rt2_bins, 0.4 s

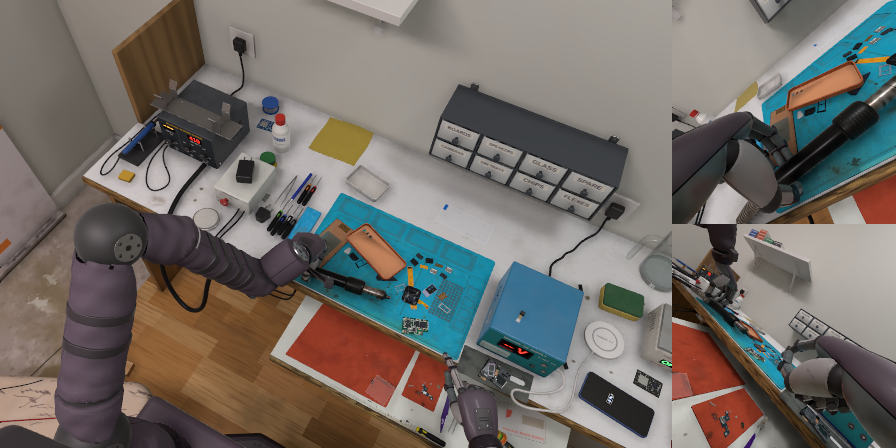R 492 -333 811, 50 30 -81, 70 41 58, 0, tips 35 89 106, 29 117 140, 6 32 67, -9 29 61, -21 30 56. L 607 82 805, 2 3 -100, -100 -7 -2, 30, tips 16 -18 140, 21 -63 141, 4 -63 140, -13 -62 135, -28 -60 121. Camera 75 -186 1932, 51 21 -84, 46 -89 6

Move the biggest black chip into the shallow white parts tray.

0 128 128 128 128 128 128 255 128 128 128 128 128 128 128 128 128 128 128 128 128 128 128 128 127 127 128 128 128 155 127 130 128 128 123 128 128 123 128 128 122 128 128 119 128
